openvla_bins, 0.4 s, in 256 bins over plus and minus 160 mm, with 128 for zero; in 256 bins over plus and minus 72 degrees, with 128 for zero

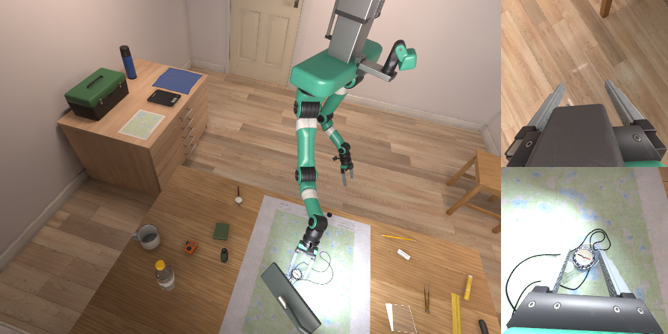R 202 452 1167, -30 92 24, -91 -35 22, 56. L 651 88 1808, 28 84 46, -68 51 -52, 80. Base. Camera 1938, 7 -66 -75

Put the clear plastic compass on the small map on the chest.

128 131 132 128 128 128 179 128 128 128 128 128 128 255 128 128 128
